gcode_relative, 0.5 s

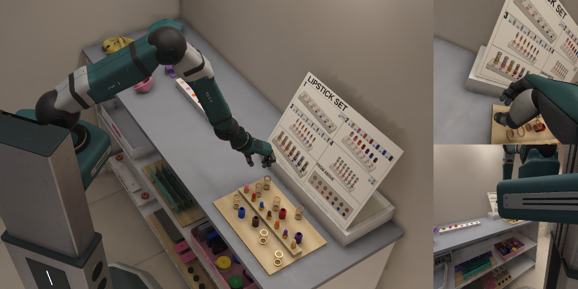R 399 -471 86, 11 5 -99, 42 -91 0, 25, tips 15 27 124, 24 67 125, 6 68 125. Base. Camera -798 -753 1401, 66 24 -71, 35 -94 1

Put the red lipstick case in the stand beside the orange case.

G91 G1 X-80.2 Y-81.9 Z2.6 A-0.1 B1.4 C-9.3 S25.6
